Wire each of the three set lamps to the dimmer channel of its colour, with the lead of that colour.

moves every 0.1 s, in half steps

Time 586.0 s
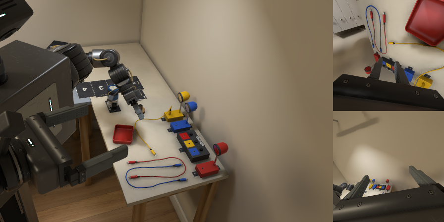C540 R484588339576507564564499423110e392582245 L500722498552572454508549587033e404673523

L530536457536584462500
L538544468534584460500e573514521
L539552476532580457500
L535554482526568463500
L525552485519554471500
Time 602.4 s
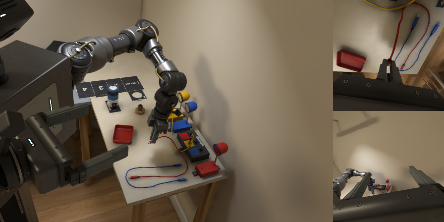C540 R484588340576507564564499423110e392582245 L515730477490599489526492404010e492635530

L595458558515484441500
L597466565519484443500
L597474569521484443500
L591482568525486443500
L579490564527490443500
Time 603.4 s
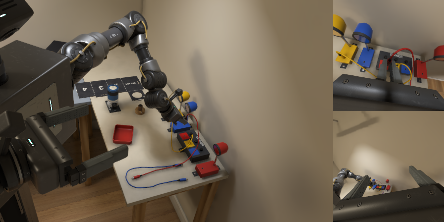C540 R484588339576507564564499423110e392582245 L549724502568569526538498407010e481633535

L504520508508500490500
L504512502504500496500
L502506500
hold
hold
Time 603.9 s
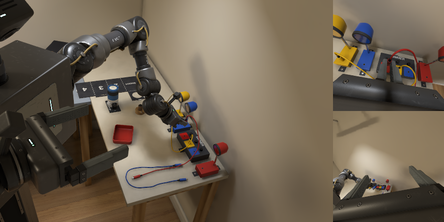C540 R484588340576507564564499423110e392582245 L549726503571564529538500408010e483636534

hold
hold
L502510500
L504520502
L510540502
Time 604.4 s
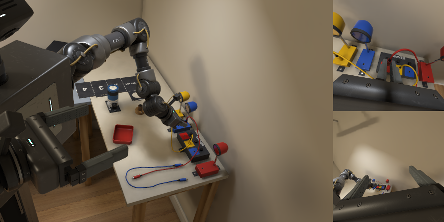C540 R484588340576507564564499423110e392582245 L550729504571564529538500408010e484637534

L512554505
L510558504e529532479
L506548504
L506534500500502498500
L498528500
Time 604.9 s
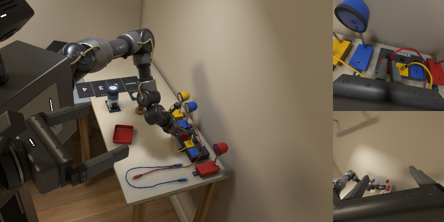C540 R484588340576507564564499423110e392582245 L552741504571564529538500407010e490644529

L498522500
L500516500
L500512498
L500508498
hold
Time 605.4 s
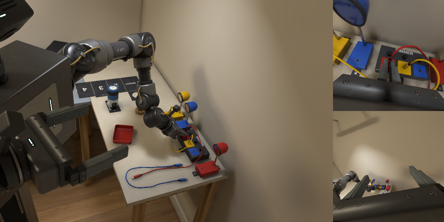C540 R484588340576507564564499423110e392582246 L552745504571564529538500407008e491647528

hold
hold
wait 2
L500504500
L500508500
L500510500
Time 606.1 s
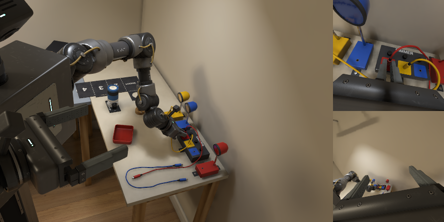C540 R484588339576507564564499423110e392582246 L552745504572564529538500407011e492648528

L500510500
L500510500
hold
hold
L500504500
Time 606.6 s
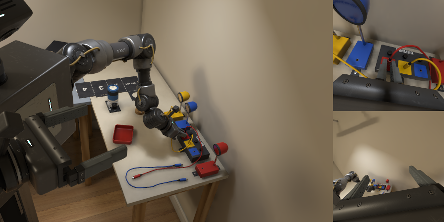C540 R484588339576507564564499423110e392582245 L552745504572563529538500407011e492648527

L500500500
hold
hold
hold
L500502500
L500508500
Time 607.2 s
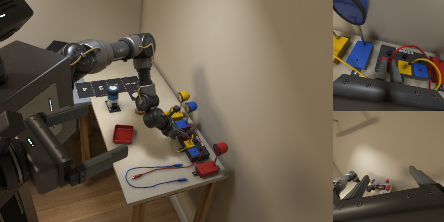C540 R484588339576507564564499423110e392582246 L552745504571564529538500407011e492648528

L500516500
L500522500
L500524500
L500520500
L500520500
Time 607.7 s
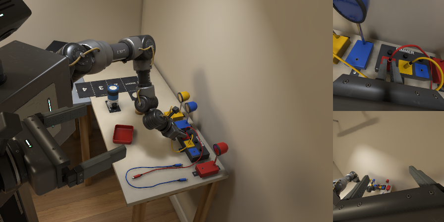C540 R483588339576507564564499423110e392582245 L552746504572563530538500407011e492649527

hold
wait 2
L500514500
L502508500
L502504500
L502498500
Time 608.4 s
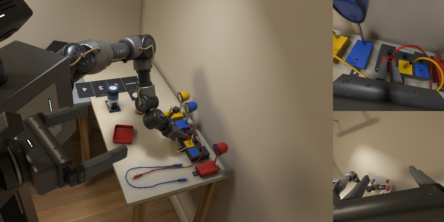C540 R484588339576507564564499423110e392582245 L552746504572563529538500407011e492649527

hold
hold
hold
L500498500500500500516
hold
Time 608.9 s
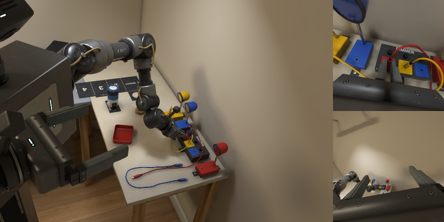C540 R484588340576507564564499423110e392582246 L552746505571565529538500407013e492648527

hold
L500498500
hold
L496498500
L492494498
L480480491498500504500
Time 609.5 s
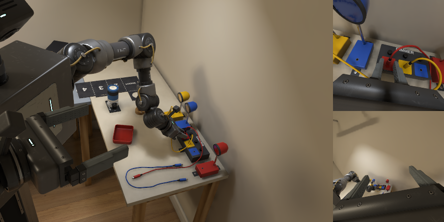C540 R484588340576507564564499423110e392582246 L551745504571564529538500407027e491648528

L471466485492500508500
L473458481483500515500
L483456481477500521500
L493454486473500529503
L505454488468502537500
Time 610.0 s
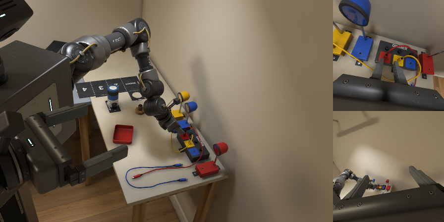C540 R484588339576507564564499423110e392582245 L546735500561577518538491408027e484636534

L513454489464502542500
L513452477460502548500
L504454460458502552500
L487462437459504556500
L470474421461506556503
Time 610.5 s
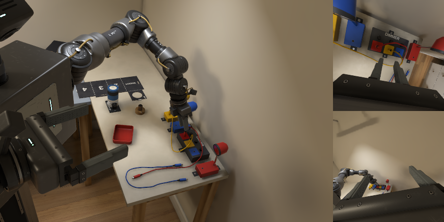C540 R484588340576507564564499423110e392582246 L547724492525596487542477412030e485631534

L452488408463506556500
L438498405467508559500
L426508405471510559500e560524457
L418516406477510557500
L412524414485508555500
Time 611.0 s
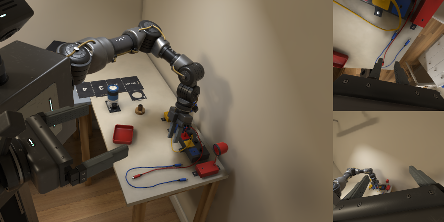C540 R484588340576507564564499423110e392582246 L531724469477589461548476416033e499637525

L408534420492508554500
L409542432500506548500
L417550440506506542500
L434554455507504530500
L451550468507502520500
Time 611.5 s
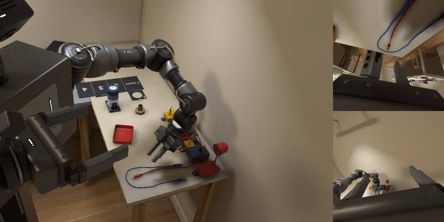C540 R484588339576507564564499423110e392582246 L510735452442573463550496413033e511649511

L473536485506500510500
L488520493502500504500
L496508500
hold
hold
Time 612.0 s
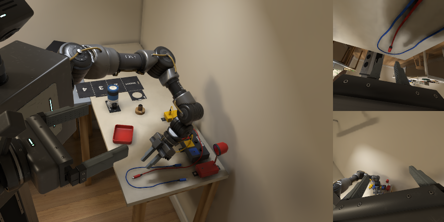C540 R484588340576507564564499423110e392582246 L506741450439571465550500413033e512654508

L502500498
hold
L500502500
L496506498
L490516496
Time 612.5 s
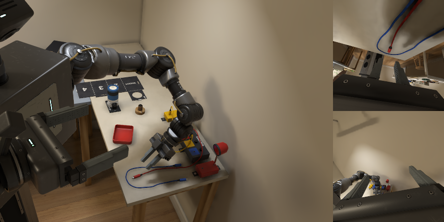C540 R484588339576507564564499423110e392582246 L506741450439571465550500413033e512654508

L481532487
L473546485500502500500
L471550483
L475548485500502500500e503524482
L484538491
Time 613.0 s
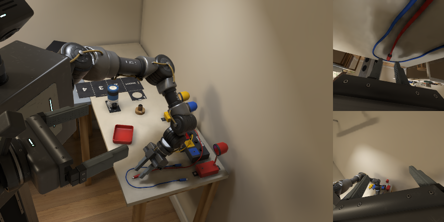C540 R484588340576507564564499423110e392582246 L500753446438571465549500413033e512660505

L492528496
L496518500
L498510500
L500504500
hold
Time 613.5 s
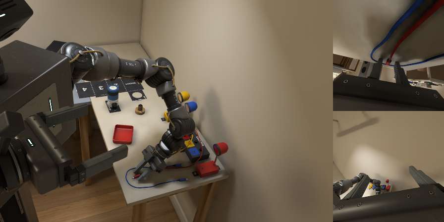C540 R484588339576507564564499423110e392582245 L499756446438571465549500413033e512662503

hold
L500504500500500500467
hold
hold
hold
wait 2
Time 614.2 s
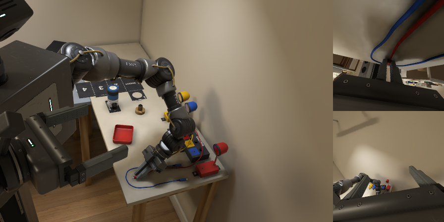C540 R484588339576507564564499423110e392582245 L499756446438571465549500413011e512662503

L498500500
L498494500500500498500
L502474500500500494500
L508454498499502488500
L520436499499506472500
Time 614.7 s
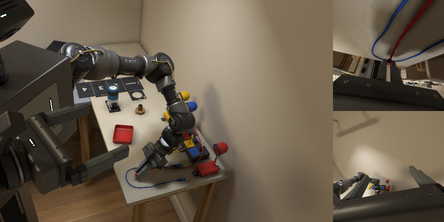C540 R484588340576507564564499423110e392582245 L500750445443574466548497412011e511659506

L530430497498510458500
L546428496498512446500
L556432495499516440500
L568436493501520436500
L578438494501522434500
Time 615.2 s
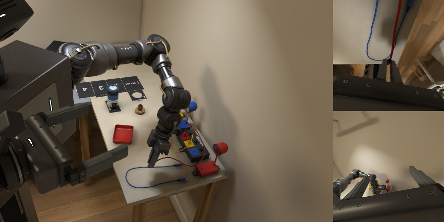C540 R484588340576507564564499423110e392582245 L514732444482594471528477407011e506646517

L588446498503524434500
L596452504505526434500
L606464511507526436500
L611474517509526436500
L615486523511524436500e481492517
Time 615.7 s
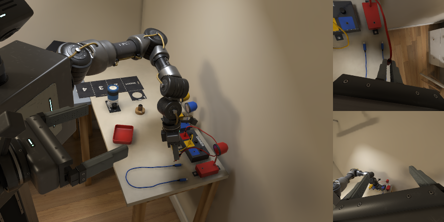C540 R484588339576507564564499423110e392582245 L540722447530592475491477403011e503641520

L613494529513522437500
L608504539515520441500
L594518546514518447500
L574528543512512459500
L555534531507508470500
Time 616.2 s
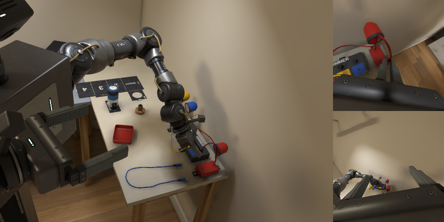C540 R484588340576507564564499423110e392582245 L563725456563574478471497404011e497643525

L533528516505504482500
L516520503
L504510498500500498500
hold
hold
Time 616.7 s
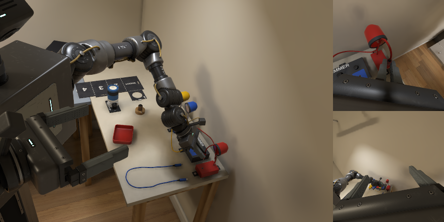C540 R484588339576507564564499423110e392582245 L567729457567571479470500405011e497646524

hold
hold
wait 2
L502508500
L506520502
L510540504
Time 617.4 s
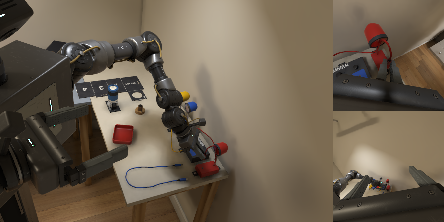C540 R484588339576507564564499423110e392582245 L567730457567571479470500405011e498647524

L512556507
L510556504
L508546504
L504534502
L500528500
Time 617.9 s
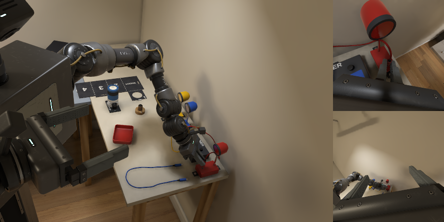C540 R484588340576507564564499423110e392582245 L570743459567571478470500405011e499654520

L498522498
L500518500
L500512498
L500510498
L500510498
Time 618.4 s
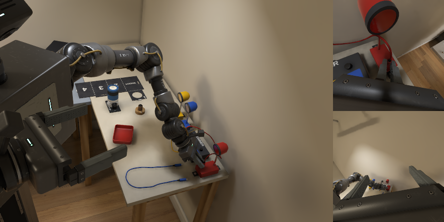C540 R484588340576507564564498423110e392582245 L569746459568570479470500405011e500656519

hold
hold
L500516500
L500522500
L500526500
L500530500
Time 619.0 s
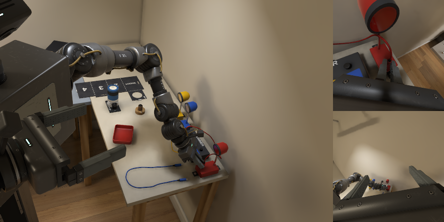C540 R483588339576507564564498423110e392582245 L569746459569569478470500405011e500657519

L500530500
hold
hold
hold
L500514500
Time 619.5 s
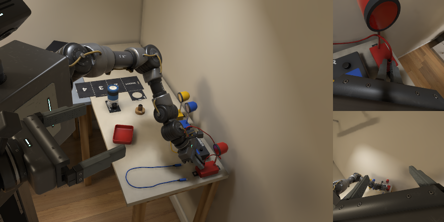C540 R483588339576507564564498423110e392582245 L569747459569569478470500405011e500658518

L500510500
L500504500
L500498500
hold
hold
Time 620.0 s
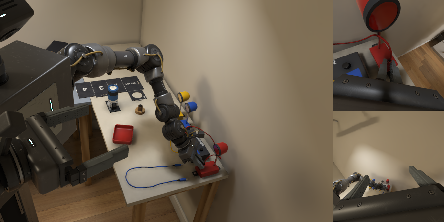C540 R484588340576507564564499423110e392582245 L570747459567571478470500405011e500657519

hold
hold
L498498500500500500516
hold
hold
hold
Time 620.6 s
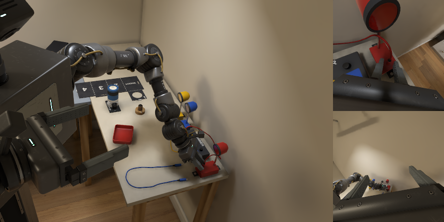C540 R484588340576507564564499423110e392582245 L569747459567571478470500405027e500657519

hold
L498498500
L494492502
L480478503e495480512
L466462500
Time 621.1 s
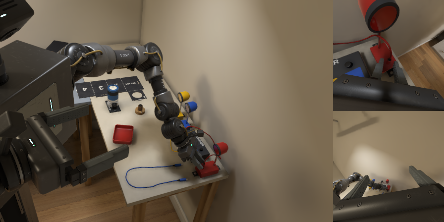C540 R485588340576507564564499423110e392582245 L568745459567571479470500405027e499655520

L460442490
L465428474
L480418453
L495418440
L505426436
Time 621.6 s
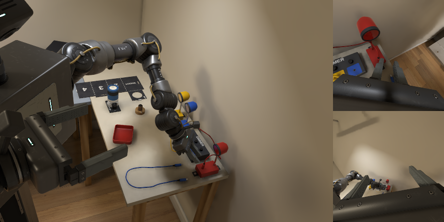C540 R484588340576507564564498423110e392582245 L561727451567571478470500405027e498647523

L506440446
L504462464
L501480482
L500492494
hold
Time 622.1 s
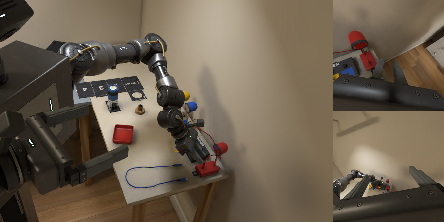C540 R484588340576507564564499423110e392582245 L562718443567571478470500405027e503646520

hold
hold
B496500500
B484500500
L498500502 B471500498
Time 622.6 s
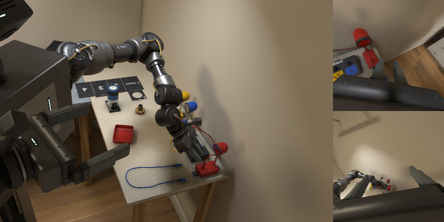C540 R484589342575507566566499425110e392582246 L558719447567571480472500404027e498646522

B466501490
B474501485
hold
hold
hold
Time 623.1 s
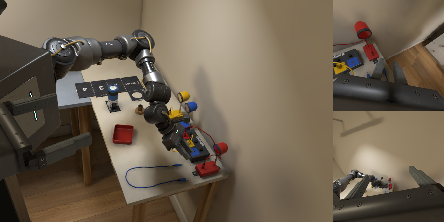C540 R471588343577507563564498423110e379582250 L550718446567571478469500405027e492646523

hold
hold
hold
hold
hold
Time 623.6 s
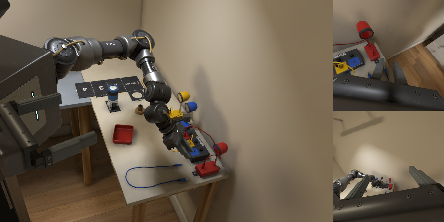C540 R472587345577507564564498423110e380582250 L550718448567571478470500405027e491646524

hold
L504502498
B500500500
L496498504502502498500
L498500506506506498500
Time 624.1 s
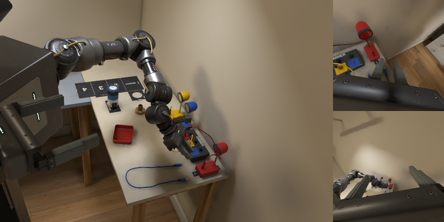C540 R472588344576507564564498423110e380582250 L550718447567571478469501405027e491646524

L500506510518520495500
L501510518532534491500
L497514528547548488500
L492516536559558487503
L486518533565564485500
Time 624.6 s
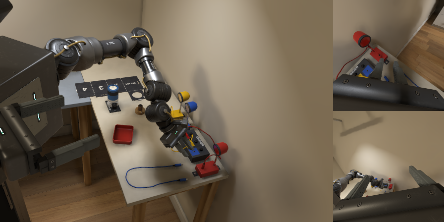C540 R473588344576507564564499423110e380582250 L550721454566573480439536430027e489645527

L481518523567564483505
L476518509569564483500
L474518495569564485500
L475524485571562487500
L479528479571560487500e534522467
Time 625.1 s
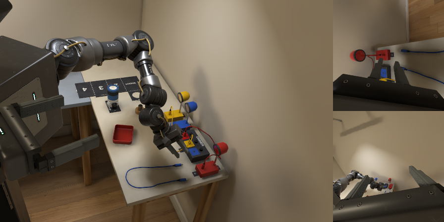C540 R473588344577507564564499423110e380582250 L543727454566574488426567504032e489647525

L483530475573560487500
L489530475573558487503
L489534477575554489500
L491534478574552491500
L493530480568544495500
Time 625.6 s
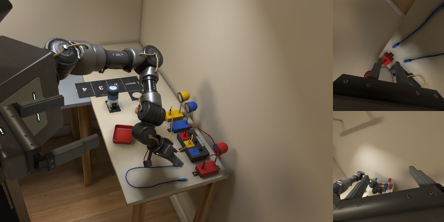C540 R473588344577507564564499423110e380582250 L541735448570571502451545574035e500656512

L495526484558536497500e511584436
L497522486550530496500e474616449
L497524488550528496500e442636461
L494524492550524496500e433620469
L494520498540518498500e453574480
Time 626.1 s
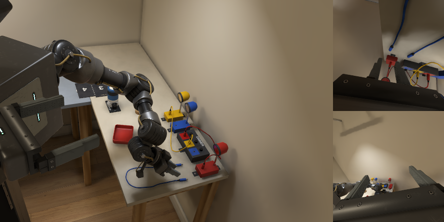C540 R473588344577507564564499423110e380582250 L539740444574566515474507596035e493682500

L496510498522510499500e480530489
L500502496510504498500e496508496
hold
L500500500
hold
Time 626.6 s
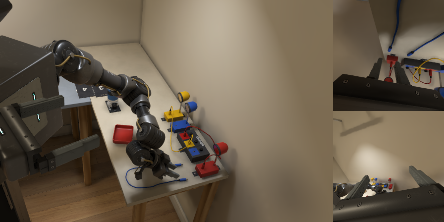C540 R473588344577507564564499423110e380582250 L539741444574564517477500597035e491686498

hold
hold
L504506498
L510512500
L516520503500502500500
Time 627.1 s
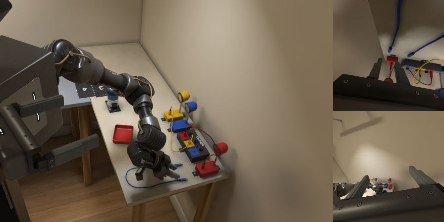C540 R473588344577507564564499423110e380582250 L540743444575564517477500597035e494683497

L520526505e586412466
L526526507e580408462
L524532509e562422459
L526538511e554432448
L525540513
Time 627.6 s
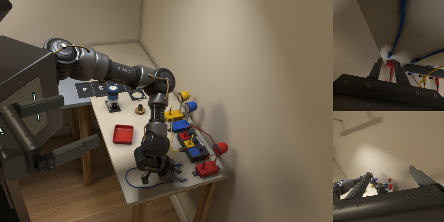C540 R473588344577507564564499423110e380582250 L547751445575564517478500598035e512663486

L520534509
L508526504
L500518502
L498510502
hold
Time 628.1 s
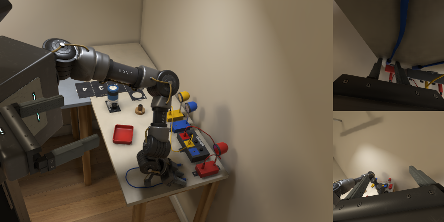C540 R473588344576507564564499423110e380582250 L549755446575564517478500598035e516660480

hold
hold
L500504500500500502465
hold
hold
hold
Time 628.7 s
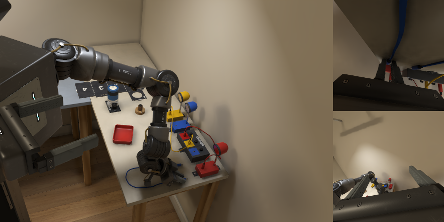C540 R472588344576507564564498423110e380582250 L549755446575564517478500598011e516660480

L500504500500500500500
hold
hold
hold
L500500500
L500492500
